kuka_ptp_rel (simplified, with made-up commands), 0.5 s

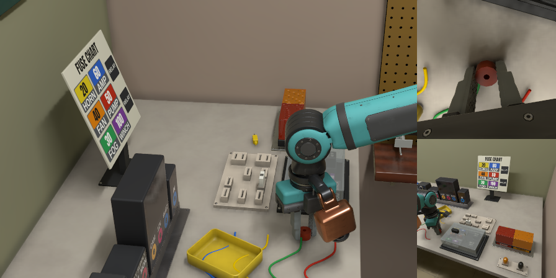R joints -11 -13 122 0 72 -113, 497 84 15, 0 0 -100, -83 -56 0, 25. Base. Camera 334 1137 864, 28 -81 -51, -95 -30 -4

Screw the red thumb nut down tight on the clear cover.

PTP_REL {A1 0.96, A2 -1.01, A3 -4.11, A4 0.00, A5 5.18, A6 -2.22}
GRIP(0.0)
